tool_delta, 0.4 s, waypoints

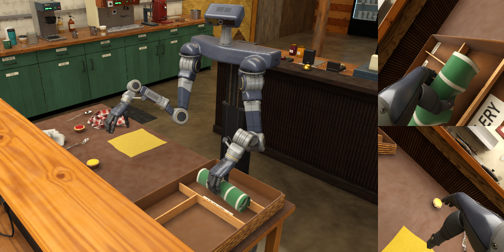R -360 801 1592, -8 99 -11, -58 -14 -80, 96, tips 15 -12 123, 21 106 124, 4 107 125, -12 107 122, -28 104 102. L 132 879 1188, 7 99 -10, 91 -2 42, 46, tips 26 -13 124, 19 -79 125, 2 -69 132, -13 -72 121, -28 -69 109. Base. Camera 964, 0 44 90, 100 0 0

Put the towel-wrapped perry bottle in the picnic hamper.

R500500500500500500500t500500500i500500500m500500500r500500500l500500500 L501499511500500500485t495449482i501517497m504536485r500504499l501502500 B500500500
